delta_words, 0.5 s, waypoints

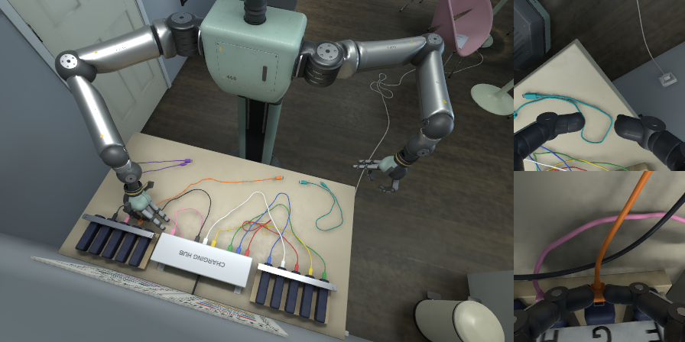R -411 927 258, -7 90 -43, 97 -3 -23, 7, tips 0 -14 130, 23 95 136, 0 11 131, -23 103 128. L 506 829 386, -19 97 -15, 59 -1 -81, 25, tips 0 22 129, 23 -103 129, 0 -20 131, -23 -100 131. Base. Camera 966, 4 89 46, 100 -5 0

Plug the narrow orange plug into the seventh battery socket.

R left 2 up 1 near 7 tipaway 0 close 7t500519487i500501499m500472478r500500500 L right 0 tipaway 0 open 1t500500500i500500500m500500500r500497497 B500500500
